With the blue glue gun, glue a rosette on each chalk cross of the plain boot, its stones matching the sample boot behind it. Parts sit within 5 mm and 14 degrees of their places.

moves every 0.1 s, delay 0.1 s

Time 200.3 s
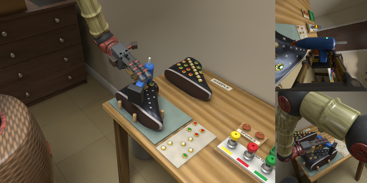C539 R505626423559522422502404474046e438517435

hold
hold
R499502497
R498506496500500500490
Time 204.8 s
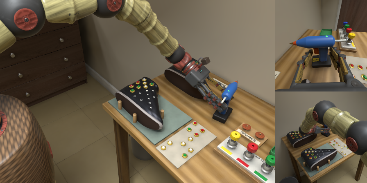C539 R587652425569545444437499422066e476549418

hold
R493494504
R486489509
R477484515
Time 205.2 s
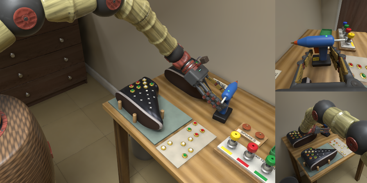C539 R585650427570545444438500422066e474547419

R471483516501500501460
R472485509504501503460
R475491495507503507460
R477499478511504512500
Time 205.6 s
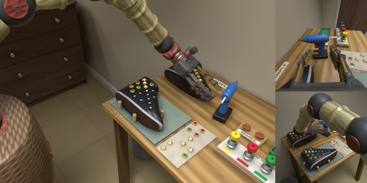C539 R573645431567551446437501423066e468535420

R477504465515505516500
R475507456518506519463
R472508452520506520500
R471507452521506521500
